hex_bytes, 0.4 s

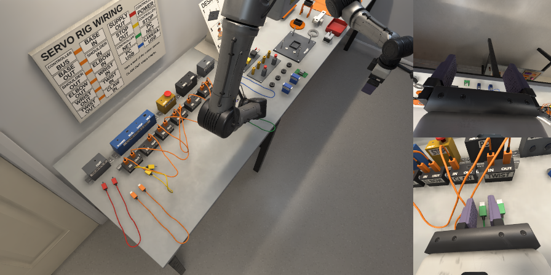R 65 938 737, -79 41 46, 50 0 87, 25. L 662 816 745, 0 100 0, -62 0 -79, 94. Base. Camera 1760, 0 86 51, 100 0 0

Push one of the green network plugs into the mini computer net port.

7E77E080B800800800BC7800800800800800800000800800800
